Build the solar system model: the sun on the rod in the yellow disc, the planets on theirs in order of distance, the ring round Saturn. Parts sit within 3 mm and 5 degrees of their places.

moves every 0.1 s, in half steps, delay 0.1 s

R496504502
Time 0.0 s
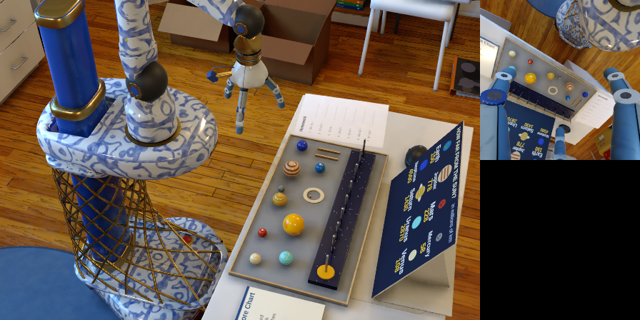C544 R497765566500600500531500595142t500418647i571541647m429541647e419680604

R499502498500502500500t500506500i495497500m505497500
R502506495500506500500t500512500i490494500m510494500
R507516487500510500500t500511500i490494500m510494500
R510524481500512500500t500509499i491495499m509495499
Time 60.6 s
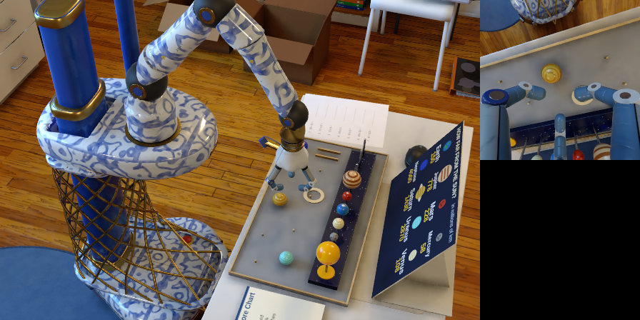C544 R522827558500600500591500542048t500468633i527516633m473516632e471698582

R478512501
R480512502
R482512501
R484512500
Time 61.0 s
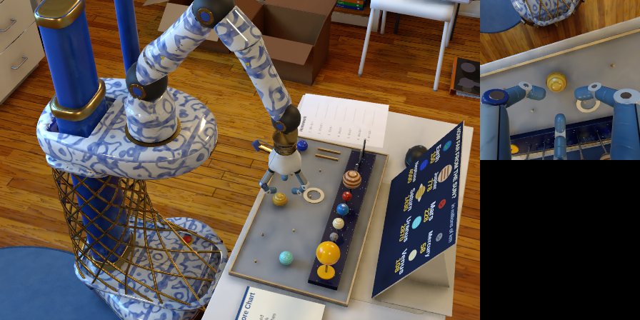C544 R518829558500600500591500542048t500468633i528516632m473516632e470698581

R488512499
R491512500
R494510501
R496506502
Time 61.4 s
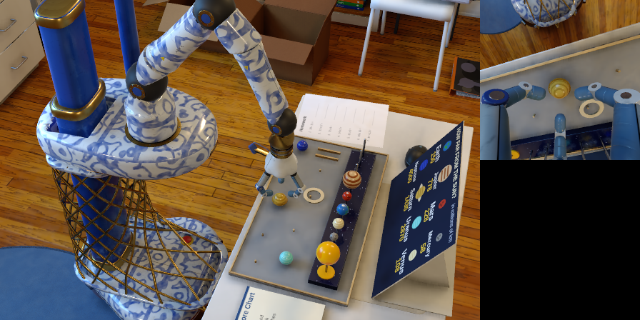C544 R516832558500600500591500542048t500468633i528516632m473516632e471698580

R498504501
hold
hold
hold
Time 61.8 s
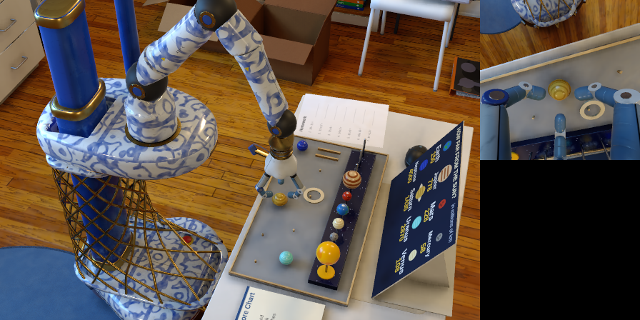C544 R516833558500600500591500542048t500468633i528516632m473516632e472699579

R496510500
R496520500
R497530499
R498536501
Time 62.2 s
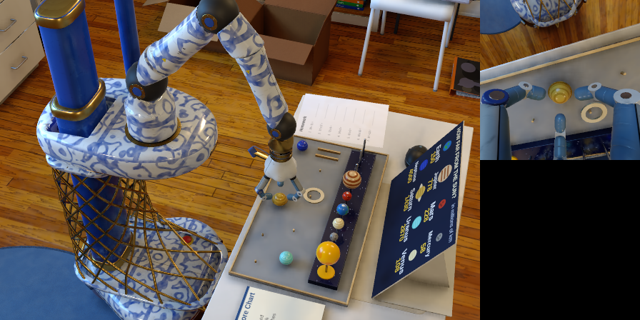C544 R516836557500600500591500542048t500468633i528516632m473516632e473700579

R498530501
R498518501
R496508502
hold
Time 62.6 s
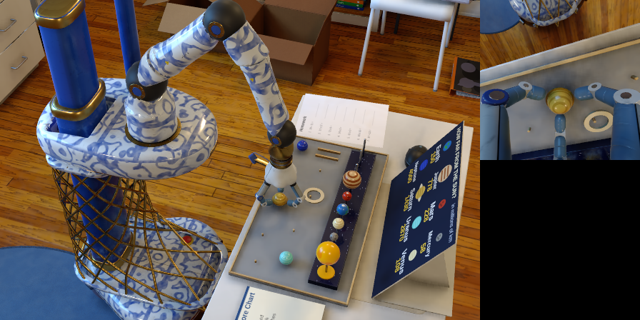C544 R516841557500600500591500542048t500468633i528516632m473516632e477704577

R497502499
hold
Rt500502500i498499500m502498500
Rt500504500i496497500m504497500
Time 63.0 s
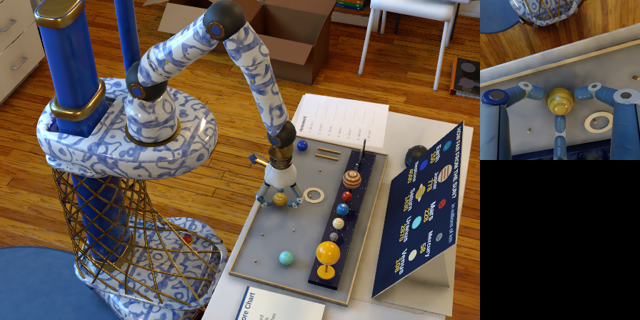C544 R516841557500600500591500542048t500468633i528516632m473516632e477704577

R498500501
Ri496498500m504498500
Rt500506500i496498500m504498500
Rt500501500i500501500m504498500
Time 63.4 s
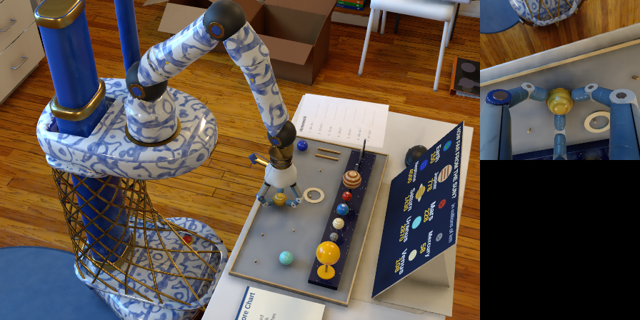C544 R516841557500600500591500542038t500472633i524514633m477513633e477704577

Rt500502499i497499499m502499499
Rt500504497i495497497m504497497
hold
hold
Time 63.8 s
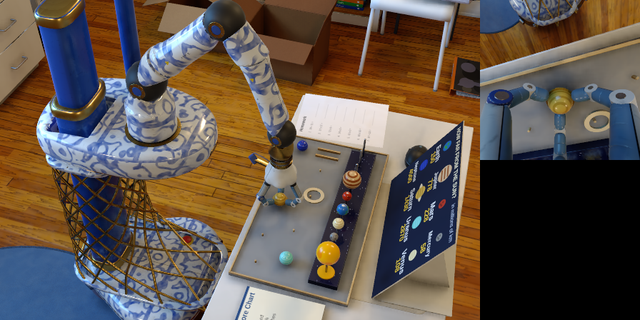C544 R516841557500600500591500542037t500473632i523514632m478513632e477704577

R496500502t500503499m504498498
R496490502i496496498e522518502
R498478501e515510506
R506458503e506502511
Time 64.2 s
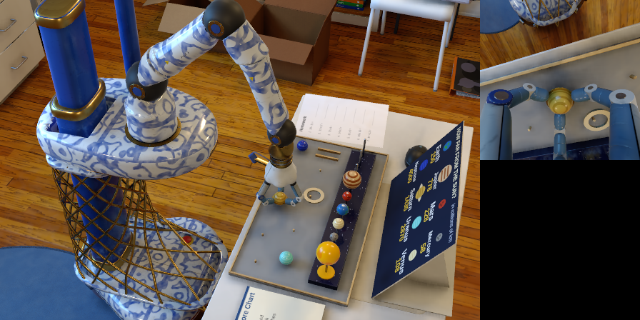C544 R516839557500600500590500543037t500473633i523514632m478513632e476703577

R519444506e504498516
R542436514500498500500
R564440522500496500500
R581448527500496500500
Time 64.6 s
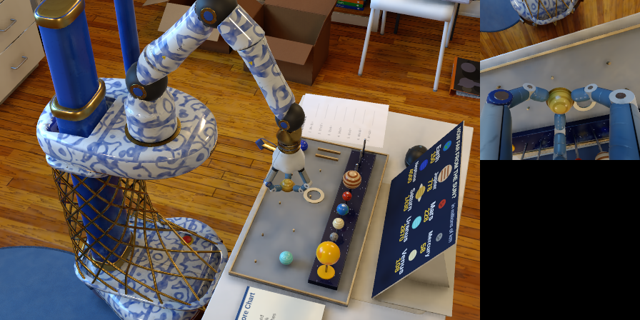C544 R523827559500600500590500543037t500473633i523514632m478513632e472698582

R586458529500496500500
R589462529500496500500
R589464529502496499500
R589466529501496497500
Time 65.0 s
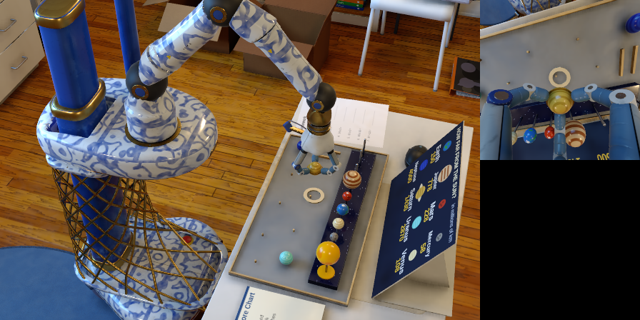C544 R543818565499600500589501546037t500473633i523514632m478513632e476700587

R589470529499496498500
R584478529500496500500
R578490526
R558508519501496497500
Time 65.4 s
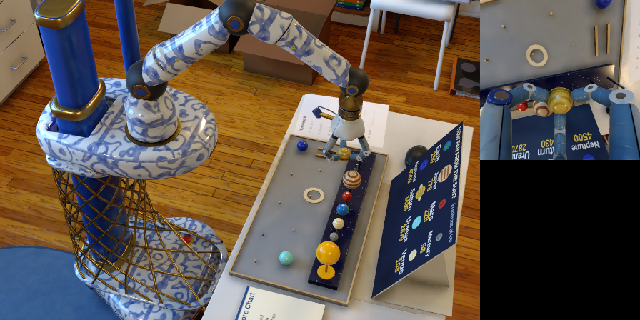C544 R564812572499600500587501549037t500473633i523514632m478513632e487711590

R537524514
R515528508
R502524504
R496512502i496496498m504499499
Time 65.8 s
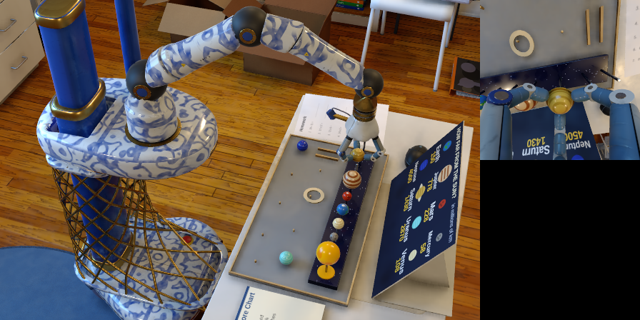C544 R570817574500600500587500550037t500473633i523514632m478513632e492717590

R496506500
hold
hold
hold
R496504500
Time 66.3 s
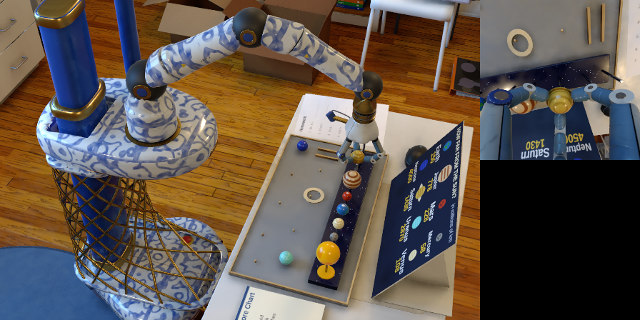C544 R570818574500600500587500550037t500473633i524513633m479513632e492717590

R497508499
R498510501
R498510501
R496510502
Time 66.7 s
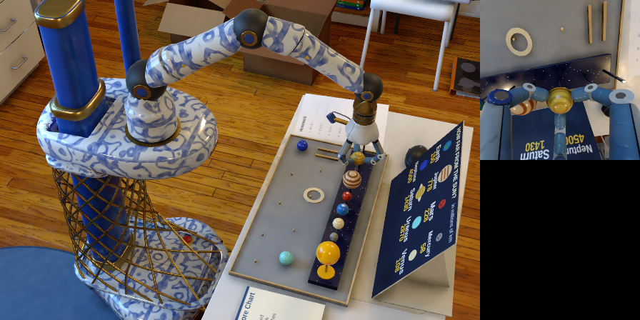C544 R571819574500600500587500550037t500473633i524513633m479513632e493718590

R494512501
R494512501
R496512500
R496512500
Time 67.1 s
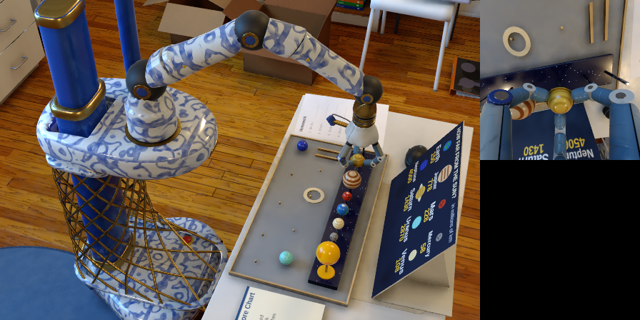C544 R571821574500600500587500550037t500473633i524513633m479513632e493719590

R496510500
R496510500
R496510500
R496512500
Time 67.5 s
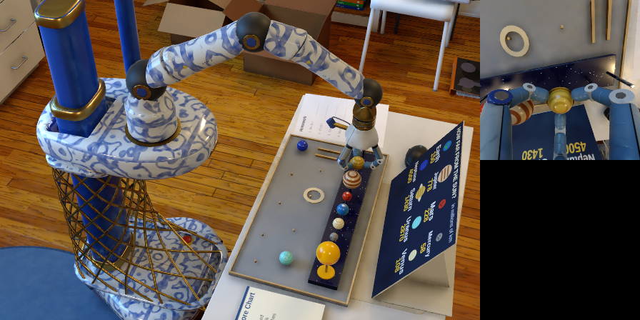C544 R571824574500600500587500550037t500473633i524513633m479513632e494720589

R496512500
hold
hold
Rt500502499i497498498m501499499
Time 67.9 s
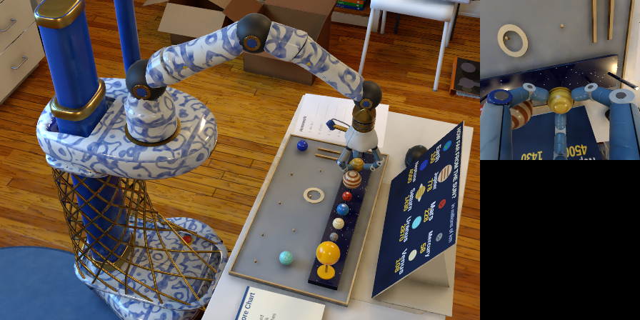C544 R571825573500600500587500550037t500473633i524513633m479513632e494721589

R496504500t500500501i499500500m500499500
R496502500t500499500i501500500m499500500
R494500501t500498500i502501500m498501500
R494492501t500497500i502501500m497502500
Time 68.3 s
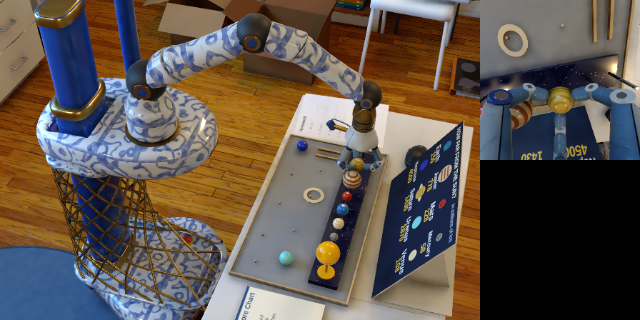C544 R571825573500600500587500550039t500472633i525514632m478513632e494721589

R496478500t500497500i503502500m497502500
R493460499t500497500i502501500m496502500
R488448495i501501500
R477458478t500499500
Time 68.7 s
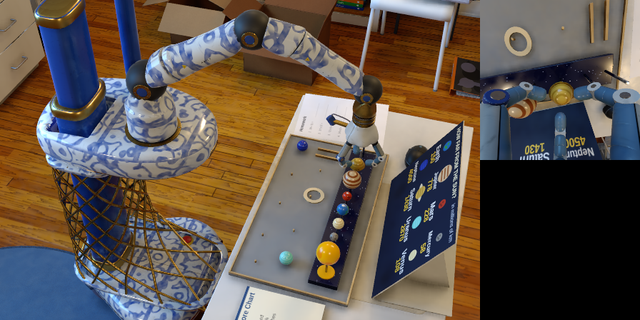C544 R570819573500600500587500550046t500469633i528515632m475515632e493719589

R467474464
R470488466
R477496478
hold
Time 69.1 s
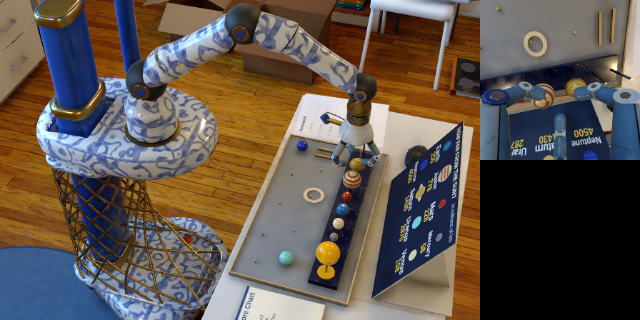C544 R565814566500600500587500550047t500468633i527515632m473516632e488712586

R492502498
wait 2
Rm499500501
Rt500494506i505503506m494503506
Rt500480513i518511514m481511514
Rt500462514i529517514m471517514
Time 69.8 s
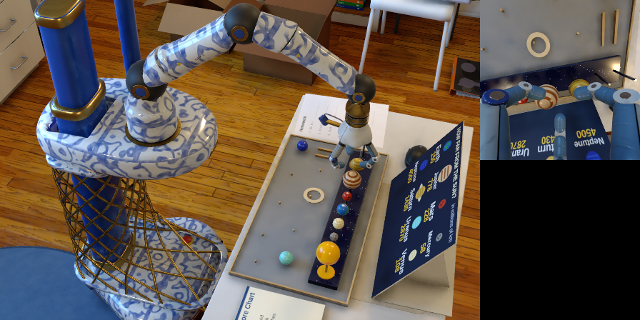C544 R564814566500600500587500550050t500467634i529516634m471517634e488712586

Rt500461508i532519508m467519508
Rt500474501
Rt500486498i515509498m485508498
hold
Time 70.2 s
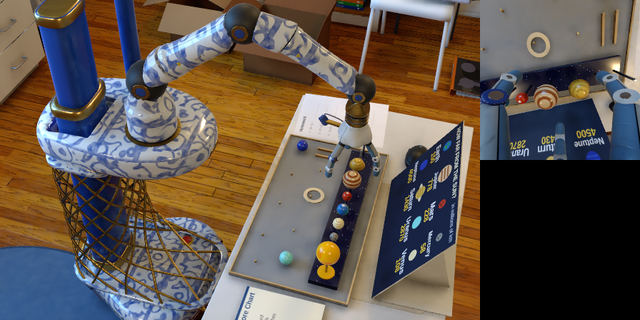C544 R564814566500600500587500550134t500424648i564537648m436537648e488712586

hold
R494500497t500505500i498499500m502499500
R490500494t500513500i492496500m508496500
R486500487500502500500t500512500i490494500m510494500
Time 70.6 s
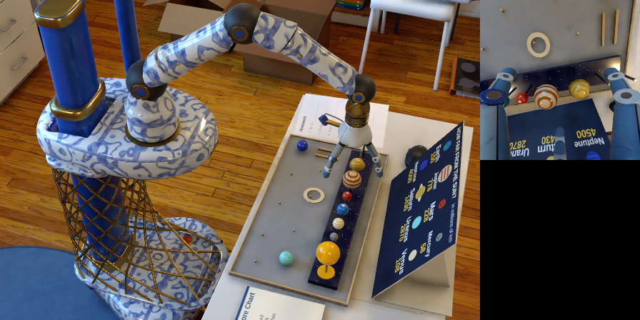C544 R564814565500600500587500550142t500419647i570541647m430540647e488712586

R482500483t500509499i491495499m509495499
R476500477500502500500t500506499i491495499m509495499
R472500470499504498500t500504500i490494500m510494500
R467502464t500505500i489494500m511494500
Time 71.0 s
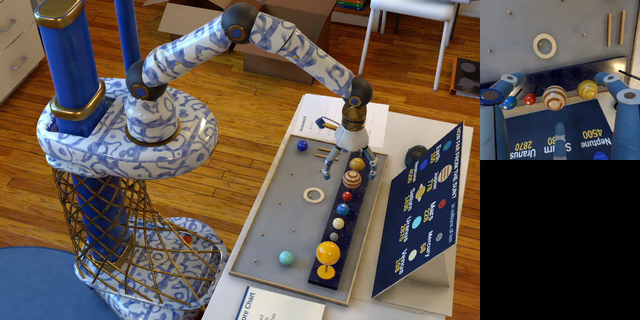C544 R561814562500600501587500549117t500434647i557533646m443533646e486711584

R462502459500502500500t500506500i489494500m511494500
R462500455500504500500t500508500i490494500m510494500
R459502454t500508500i490494500m511494500
R458502452500502500500t500508500i490494500m510494500e518530474
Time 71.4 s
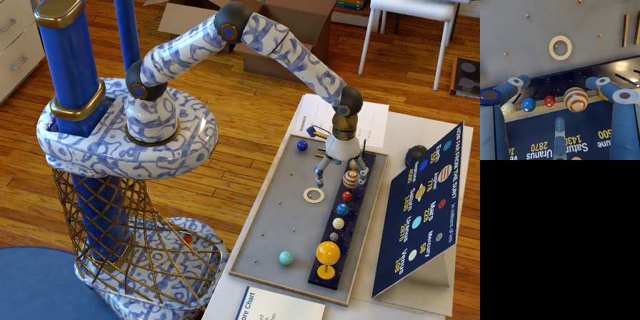C544 R554814553500600500589499547092t500441647i544526646m456526646e482708580

R458500452498504501500t500508500i490494500m510494500
R459500454498504501500t500509500i490494500m510494500
R459502454500504500500t500511500i491495500m505497500
R459502454t500512500i496497500m504498500
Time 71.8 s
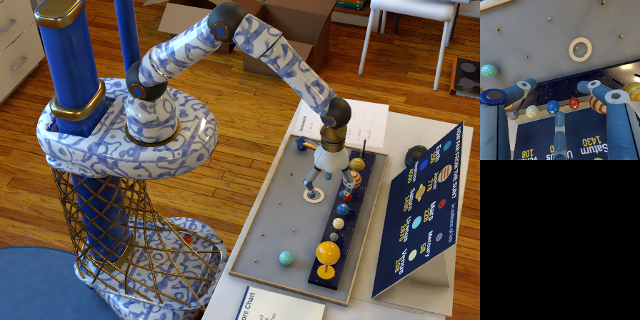C544 R545814541500600500590500544063t500453647i531518647m469518647e478705576

R458502452500504500500t500512500i497498500m503498500
R458500452t500501500i497498500
R458500452500504500500t500504499i492495498m509495498
R459502454500504500500t500505500i499500500m501499500
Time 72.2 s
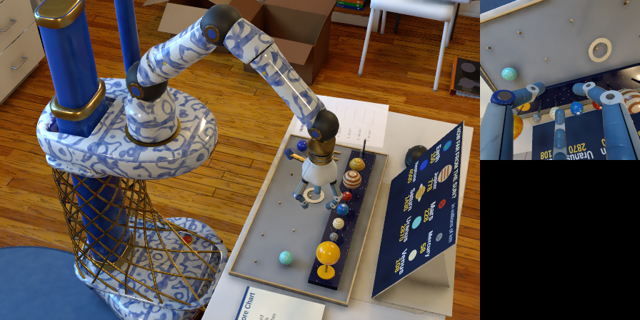C544 R536815530500600500591500542050t500463647i526515646m473516646e474704571

R461502453t500506499i497498499m503498499
R461502453500504500500t500501500i504502501m497502501
R458504452t500501501
R459510454500504500500t500500501i503502501
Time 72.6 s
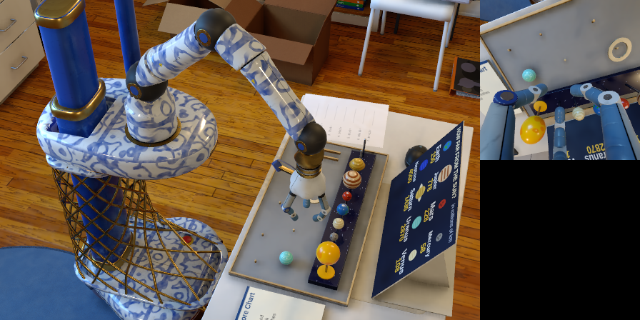C544 R528815520500600501592500539044t500468646i525514646m475514646e471704566

R460516456
R465524460498502501500
R469532464498502501500
R477536474499504498500
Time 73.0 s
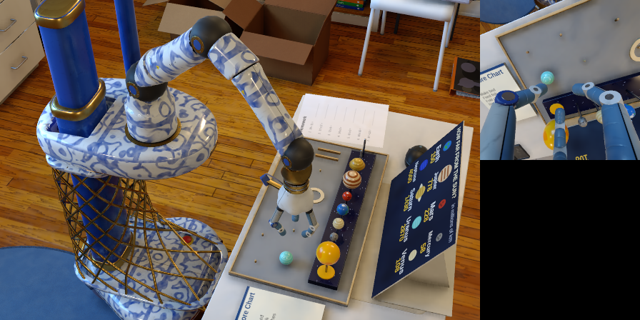C544 R521819511500600500593500538046t500469647i527515647m473515647e469707560

R482538483
R487534489500502500500
R493532495500502500500
R495526498
